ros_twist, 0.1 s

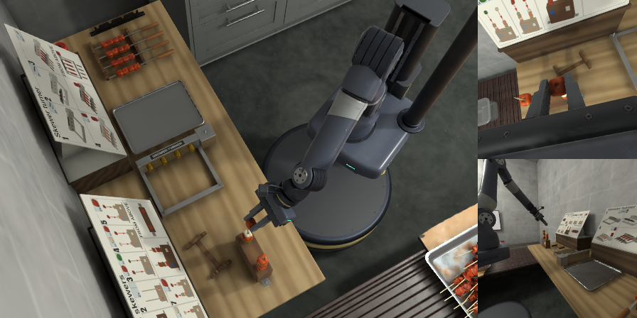R 563 -21 260, 64 -28 -72, -41 -91 0, 24. Base. Camera 904 178 1621, -31 -23 -92, -62 78 2

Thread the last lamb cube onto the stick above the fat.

twist: {linear: {x: 0.007, y: -0.008, z: -0.061}, angular: {x: 0.00, y: 0.00, z: 0.00}}
gripper: {position: 0.017}
cmd_vel: {linear: {x: 0.000, y: 0.000}, angular: {z: 0.00}}
